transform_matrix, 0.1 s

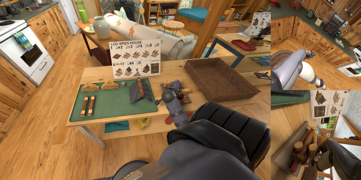R 324 -583 85, -33 -74 -59, 87 -48 11, 11, tips 15 28 124, 15 63 125, 7 45 63, -10 42 56, -22 42 51. L 485 384 507, 89 -7 -45, 6 -96 28, 96, tips 15 12 123, 21 -106 124, 4 -106 125, -13 -107 122, -28 -104 102. Base. Head -36 48. Camera 134 -76 622, 53 -37 -76, -58 -81 -1
right matrix: 0.358 0.873 -0.330 0.324 0.480 -0.476 -0.737 -0.583 -0.801 0.106 -0.590 0.085; gripper: 0.011; thumb: 0.015 0.028 0.124; index: 0.015 0.063 0.125; middle: 0.007 0.045 0.063; ring: -0.010 0.042 0.056; little: -0.022 0.042 0.051
left matrix: 0.449 0.064 0.891 0.485 0.276 -0.959 -0.070 0.384 0.850 0.277 -0.448 0.507; gripper: 0.096; thumb: 0.015 0.012 0.123; index: 0.021 -0.106 0.124; middle: 0.004 -0.106 0.125; ring: -0.013 -0.107 0.122; little: -0.028 -0.104 0.102
base: 0.000 0.000 0.000
head: -0.623 0.839

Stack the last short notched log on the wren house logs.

right matrix: 0.358 0.869 -0.342 0.324 0.482 -0.486 -0.729 -0.583 -0.799 0.097 -0.593 0.084; gripper: 0.000; thumb: 0.016 0.045 0.119; index: 0.018 0.049 0.120; ring: -0.010 0.042 0.057; little: -0.021 0.042 0.051
left matrix: 0.450 0.065 0.891 0.485 0.275 -0.959 -0.069 0.384 0.850 0.276 -0.449 0.507
